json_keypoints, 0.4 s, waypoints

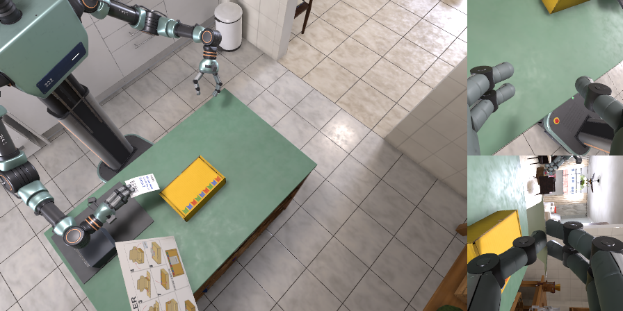R 515 -235 212, 18 98 -11, 6 10 99, 0, tips 0 -6 145, 12 7 146, -12 6 146. L 524 314 187, 23 -67 -71, -73 -60 33, 59, tips 0 39 146, 12 -38 146, -12 -38 147. Base. Camera 1031 -313 1251, -21 35 -91, 87 49 -1
{"right": {"points": [493.9, -352.1, 225.4, 514.3, -235.7, 202.2, 515.6, -233.7, 222.1], "thumb": [0.0, -5.9, 144.8], "index": [11.5, 6.9, 146.3], "middle": [-11.5, 6.5, 146.4]}, "left": {"points": [496.1, 394.4, 272.2, 494.9, 290.3, 200.6, 552.6, 337.9, 174.3], "thumb": [0.0, 38.6, 145.7], "index": [11.5, -37.8, 146.4], "middle": [-11.5, -37.8, 146.7]}, "base": [0.0, 0.0, 0.000]}

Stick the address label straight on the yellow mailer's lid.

{"right": {"points": [493.7, -352.4, 226.0, 514.2, -236.2, 202.1, 515.6, -234.1, 222.0], "thumb": [0.0, 4.1, 139.8], "index": [11.5, -3.1, 141.3], "middle": [-11.5, -2.1, 142.8]}, "left": {"points": [496.1, 393.9, 272.5, 495.1, 290.0, 200.7, 552.5, 337.3, 174.7], "thumb": [0.0, 39.3, 145.7], "index": [11.5, -37.8, 146.3], "middle": [-11.5, -37.2, 146.8]}, "base": [43.4, 101.4, -0.067]}
